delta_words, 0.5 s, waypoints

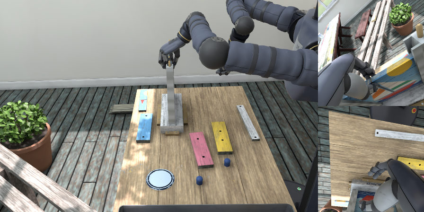R 226 546 1211, -74 50 46, 42 87 -26, 61, tips 15 8 124, 24 84 126, 6 85 125, -10 40 66, -21 40 59. L 18 520 1149, -2 100 2, 100 2 -1, 7, tips 15 -35 124, 23 -56 126, 6 -57 125, -10 -42 56, -22 -42 51. Base. Camera 779, -3 53 85, 100 5 0

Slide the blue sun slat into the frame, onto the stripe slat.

R right 0 open 1t500500500i500500500m500500500l500500500 L up 9 tipaway 0 open 8t500505500i500495500m500495500r500501500l501501500 B500500500
